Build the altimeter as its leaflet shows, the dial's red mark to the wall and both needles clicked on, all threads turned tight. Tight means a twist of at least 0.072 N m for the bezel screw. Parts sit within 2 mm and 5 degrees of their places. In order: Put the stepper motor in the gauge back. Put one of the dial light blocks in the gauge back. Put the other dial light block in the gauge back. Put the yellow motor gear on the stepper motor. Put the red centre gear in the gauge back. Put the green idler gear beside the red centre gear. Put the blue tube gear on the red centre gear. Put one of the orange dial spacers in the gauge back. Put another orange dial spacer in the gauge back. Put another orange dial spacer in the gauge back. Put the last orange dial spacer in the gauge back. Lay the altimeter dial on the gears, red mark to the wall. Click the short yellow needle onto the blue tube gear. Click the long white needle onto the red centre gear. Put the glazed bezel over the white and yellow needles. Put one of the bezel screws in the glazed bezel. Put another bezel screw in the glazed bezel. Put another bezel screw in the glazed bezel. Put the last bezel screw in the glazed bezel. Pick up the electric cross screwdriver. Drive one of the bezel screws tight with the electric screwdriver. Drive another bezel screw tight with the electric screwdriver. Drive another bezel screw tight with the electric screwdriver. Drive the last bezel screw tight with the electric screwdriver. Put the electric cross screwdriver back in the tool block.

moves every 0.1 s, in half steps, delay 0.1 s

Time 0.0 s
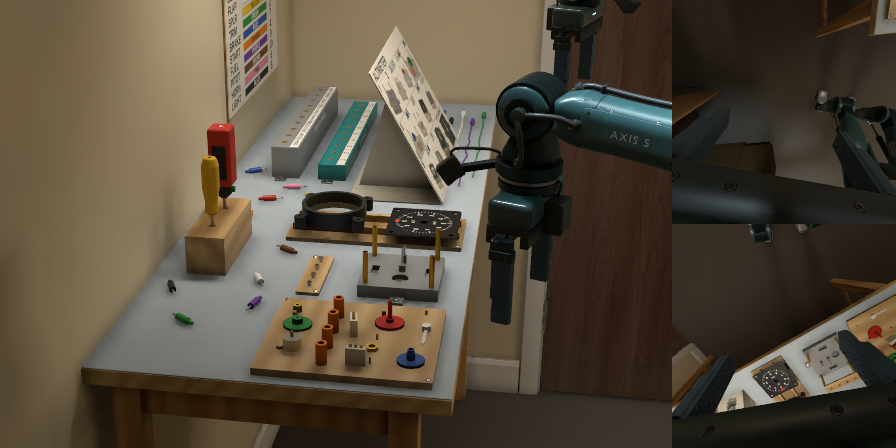C522 R591618676499600499452499412110e652573719 L550637525500600500548500588110e616591491

hold
E496510
E488535
E478564
E472581
E473576
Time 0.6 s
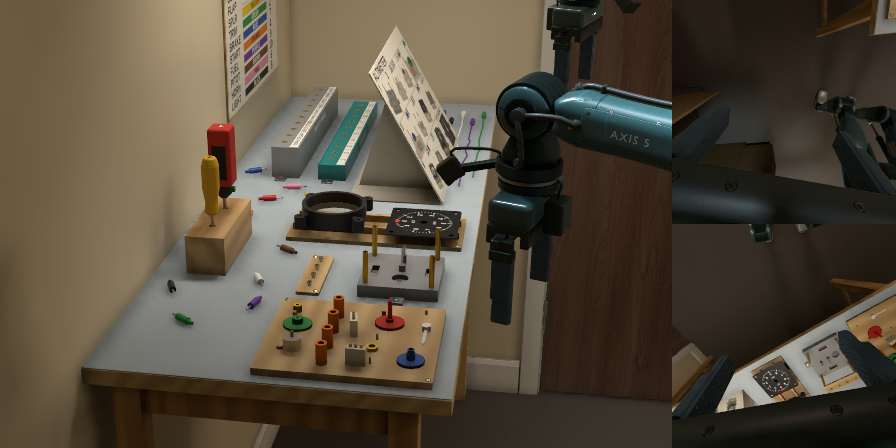C522 R591618676499600499452499412110e652573719 L550637525500600500548500588110e616591491

E482551
hold
hold
hold
hold
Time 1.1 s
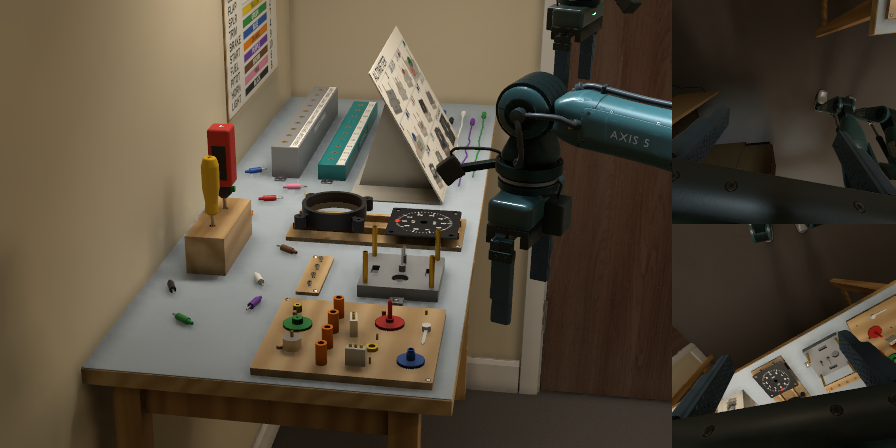C522 R591618676499600499452499412110e652573719 L550637525500600500548500588110e616591491

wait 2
R500502500
R500510500e500510500 L500510500e500510500
R500526500e500526500 L500526500e500526500
R500536500e500536500 L500536500e500538500
R500534500e500534500 L500534500e500536500
R500520500e500524500 L500522500e500524500
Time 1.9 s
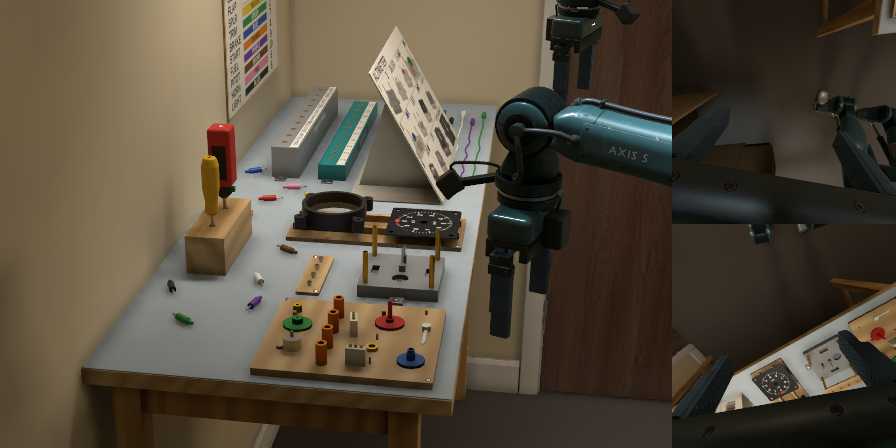C522 R591622676499600499452499412110e652578719 L550641525500600500548500588110e616595491

R500506500e500508500
hold
hold
hold
hold
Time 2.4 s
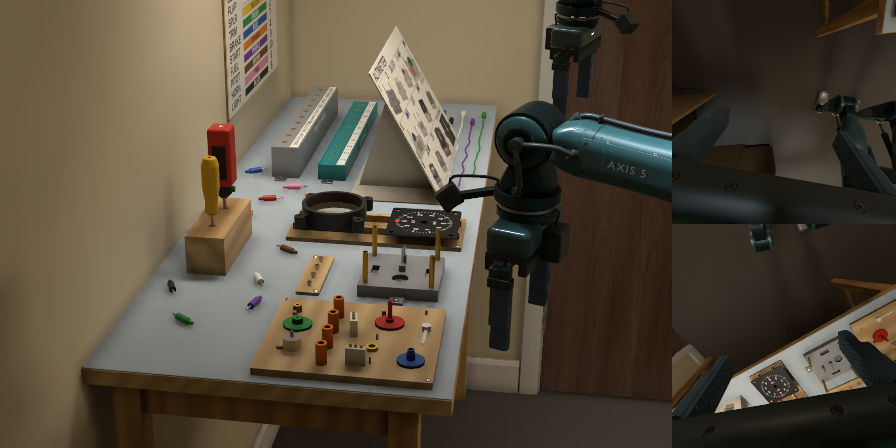C522 R591625676499600499452499412110e652580719 L550645525500600500548500588110e616598491

B501499501
B506496504
B514490509
B522484514
B528480519
B534476523
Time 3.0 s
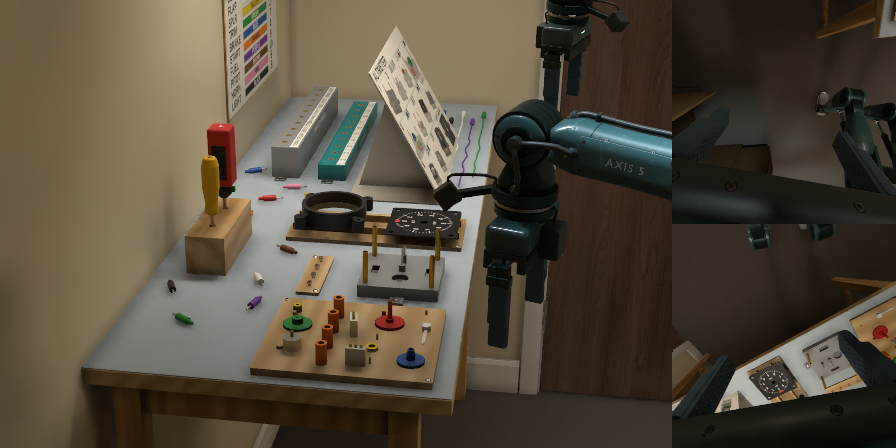C522 R587625680499600500454499411110e646580725 L549645528500600500546500589110e616598496

B540473527
B544470529
B547468531
B549466533
B550466534
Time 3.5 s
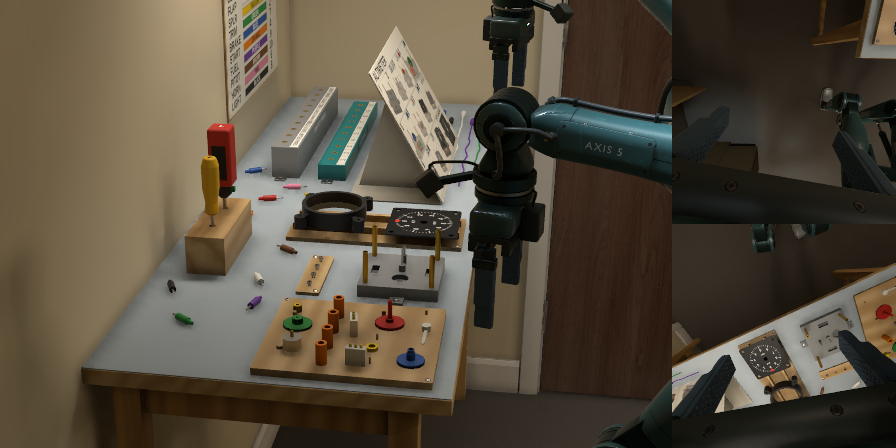C522 R569625693499600499463499407110e621580745 L546645539500600500538500593110e615598515

B549466533
B547467531
B544469530
B540473527
B535476524
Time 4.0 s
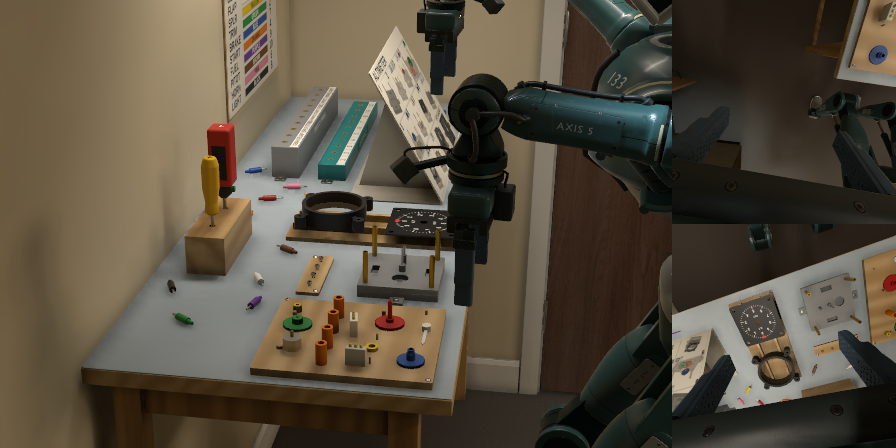C522 R541626710499600499476499403110e589580767 L539645554500600500525500597110e612598537

B529480520
B522484515
B515489510
B507495505
hold
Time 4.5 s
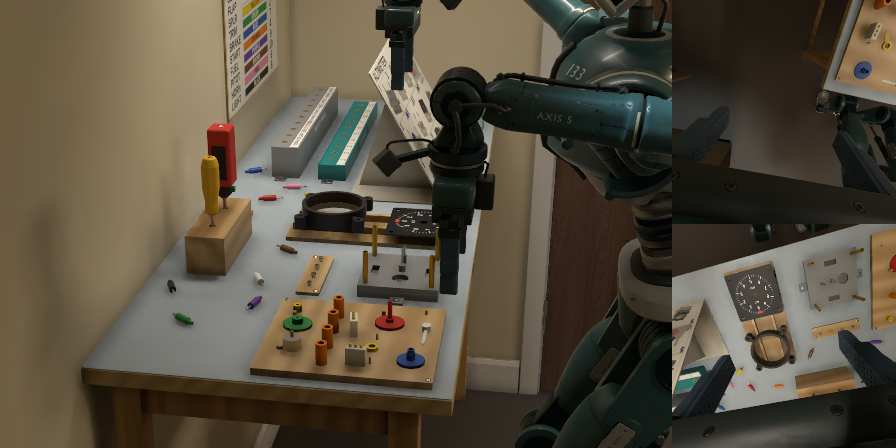C522 R526626716500600499482499402110e570580777 L535645561500600500518500598110e609598549

hold
hold
hold
hold
hold
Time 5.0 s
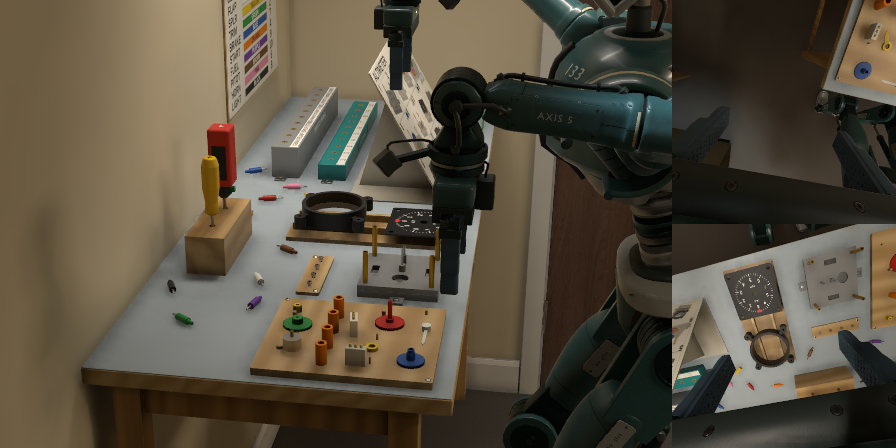C522 R526625716499600499483499402110e570580777 L535645560500600500518500598110e609598549

hold
L498502500
L494508503504502499500
L489520506508502501500e491518493
L480534512513504502500e482534489
L471546519514508502500e473544486
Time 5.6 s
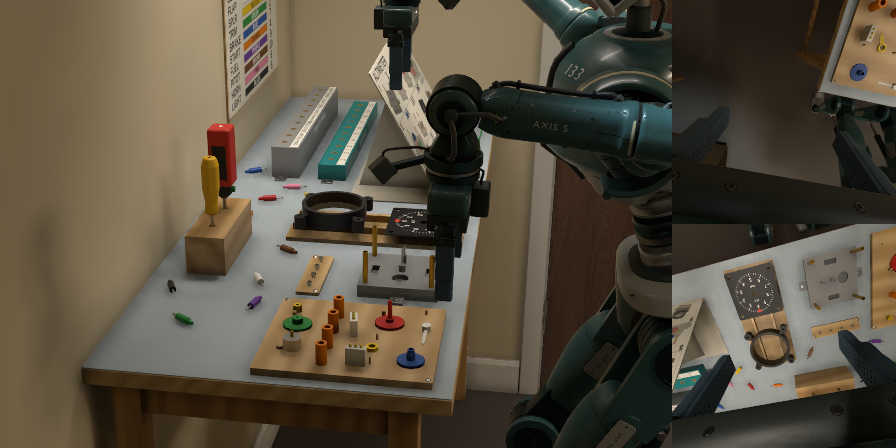C522 R526626716499600499483499402110e569580777 L533648562500600504519496598110e608600549

L462554529518510499500e461550486
L452560541520512499500e449556489
L444566552518516501500e438562493
L438566566516522501500e427558499
L433562579514526502500e414550509
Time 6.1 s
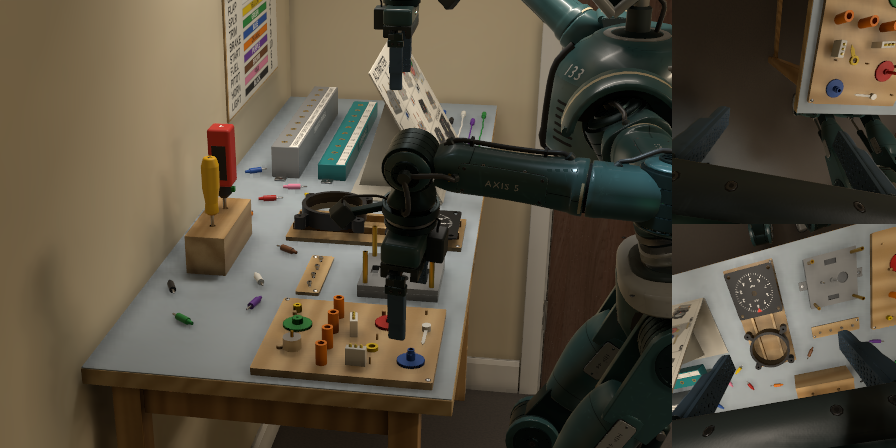C522 R526625716499600499483499402110e569580777 L522663571501598520529481594110e595615545

L432556589510528500500e406544518
Re500496500 L431548595506530501500e403530527
L433540595501532504500e401514536
Re502498500 L431528595495534507500e400498544
L438520586489532506500e407486549
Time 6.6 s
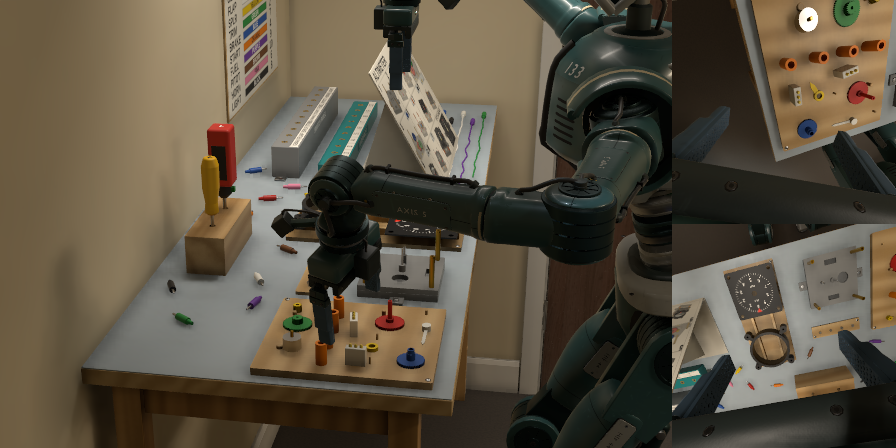C522 R526625716499600499483499402110e569580777 L502678598508596526557475578110e569625551

Re498506500 L445508570485528509500e419476551
L451500559483526509500e434470550
L455494546481524509500e445464548
L462492537484520511500e455460544
L468490526485516509500e468468536
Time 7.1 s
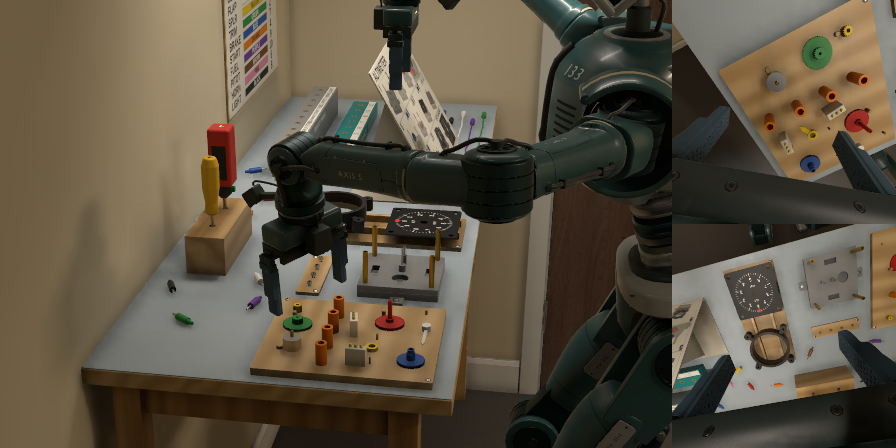C522 R526626716499600499483499402110e569581777 L488679615505600509576491564110e548618566

L474490517487512508500e477476528
L483492509491506506500e485486519
L492494503496502503500e493490509
hold
L500500500
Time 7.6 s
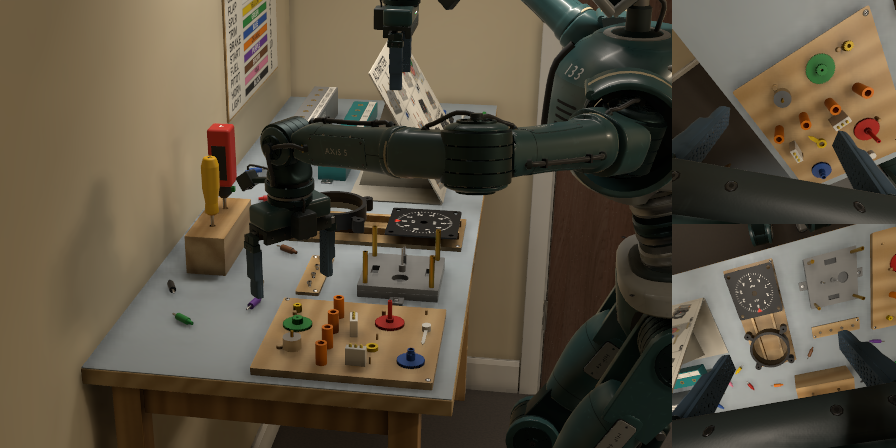C522 R526626716499600499483499402110e569580777 L483677618500600500581500558110e542612572

hold
hold
R511514518500524500460 L500518500500500500460
R523528539500550500460 L500534500500500500460
R526532546500558500460 L500540502500500500460
R526532546500558500460e537502536 L500538500498500500460
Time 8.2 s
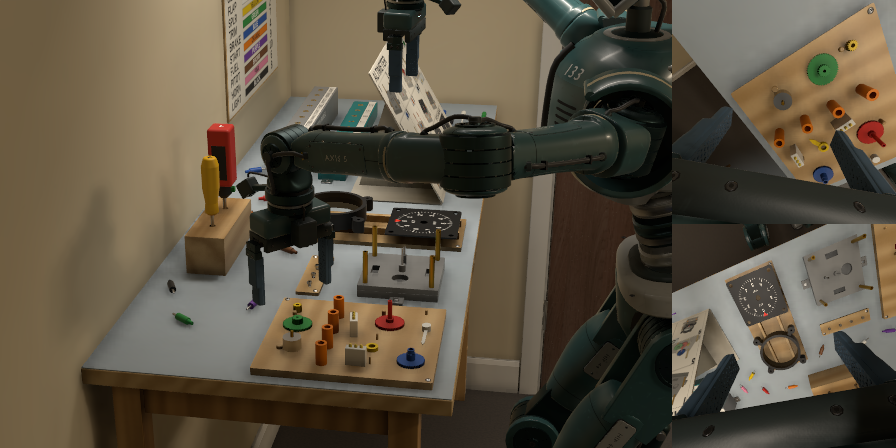C522 R527628719499600499470499405101e572581781 L483679618500600500581500558105e542613572

R526532544502558500460e539502536 L500538498498500500460
R528532544502558500460e536506534 L500534500500500500460
R526534546500558500460e539510536 L500528500500500500467
R526532544500558500463 L500524500
R526532544500558500500 L500514500
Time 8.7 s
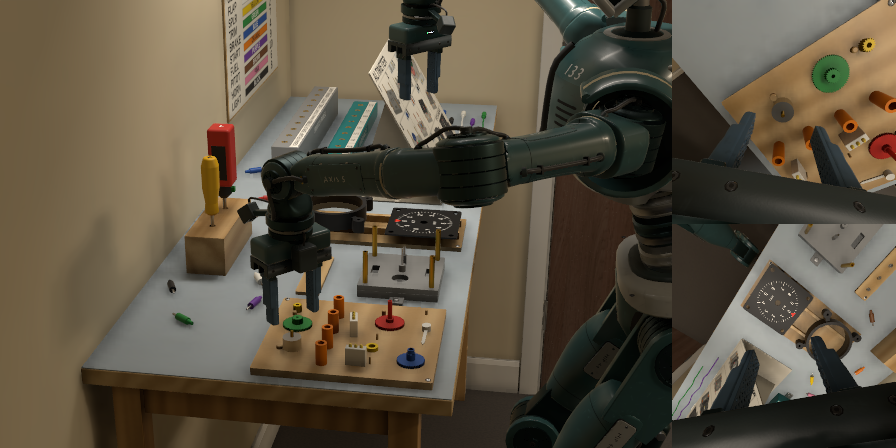C522 R535637731499600500424499435056e583583791 L483689618500600500581500558060e540616573

R526532544500558500500
R526532546502558500500
R528532546502558500500e541516527
R526530544500558500500
R523528541500552500500
